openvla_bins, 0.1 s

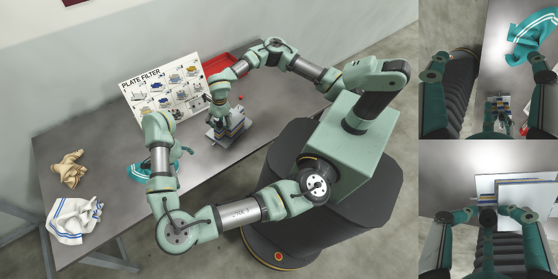R 47 -72 1000, 4 56 82, 96 -26 13, 41, tips 0 -29 147, 25 14 147, -25 14 147. L -129 96 798, 5 57 82, -95 -22 21, 142, tips 0 82 147, 71 -41 147, -71 -41 147. Base. Camera 913, -5 -57 -82

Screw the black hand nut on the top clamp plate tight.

128 128 128 128 128 128 75 128 128 128 128 128 128 128 128 128 128 128 128 128 128 128 255 128 128 128 128 128 128 128 128 128 128 128 128
